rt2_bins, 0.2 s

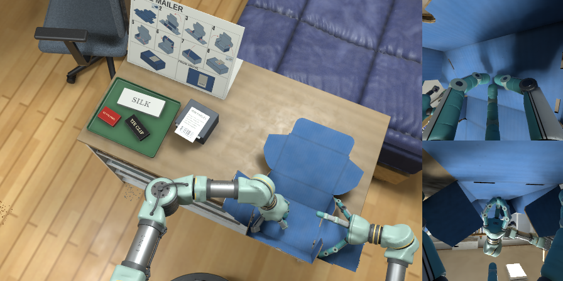R 559 -182 808, -13 91 -40, -89 8 45, 142, tips 0 -108 127, 94 54 130, -94 54 130. L 525 -71 761, -1 -48 -88, -30 84 -45, 10, tips 0 12 145, 12 -7 146, -12 -7 146. Base. Camera 260 64 2052, 30 15 -94, 43 -90 0

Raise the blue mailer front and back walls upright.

0 114 130 128 128 128 128 0 128 128 128 128 128 128 128 128 128 128 128 128 128 128 128 209 128 128 128 128 128 128 128 128 128 128 128 128
